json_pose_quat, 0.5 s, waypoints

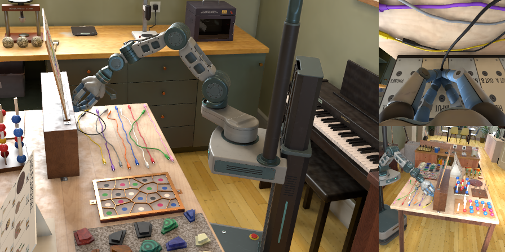R 771 1 82, 60 31 -74, 14 87 48, 0, tips 0 -11 159, 11 0 160, 0 7 158, -9 0 158. Base. Camera 36 1670 925, 13 -88 -45, -98 -17 7
{"arm": {"position": [0.771, 0.001, 0.082], "rotation": [0.291, 0.144, 0.921, 0.215], "gripper": 0.000, "thumb": [0.000, -0.011, 0.159], "index": [0.011, 0.000, 0.160], "middle": [0.000, 0.007, 0.158], "ring": [-0.009, 0.000, 0.158]}, "base": [0.000, 0.000, 0.000]}

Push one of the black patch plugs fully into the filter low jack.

{"arm": {"rotation": [0.308, 0.141, 0.914, 0.223], "gripper": 0.008, "thumb": [0.000, -0.019, 0.157], "index": [0.018, 0.000, 0.157], "middle": [0.000, 0.018, 0.157], "ring": [-0.018, 0.000, 0.157]}, "base": [0.000, 0.000, 0.002]}
